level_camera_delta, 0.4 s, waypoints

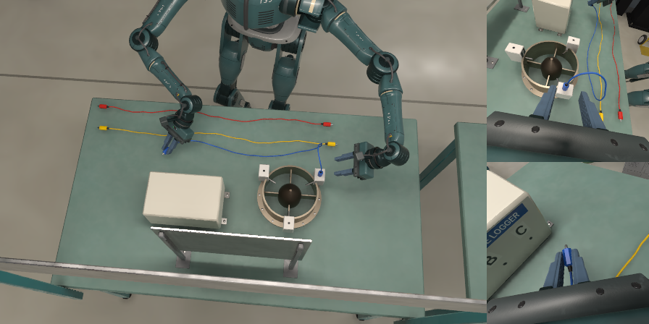R -327 1613 658, -50 70 -51, -71 1 70, 14. L 273 1484 536, -71 71 7, 10 -1 100, 40. Base. Camera 1691, -3 94 35, 100 3 0

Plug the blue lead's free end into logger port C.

R502508485500465500486 L500500500
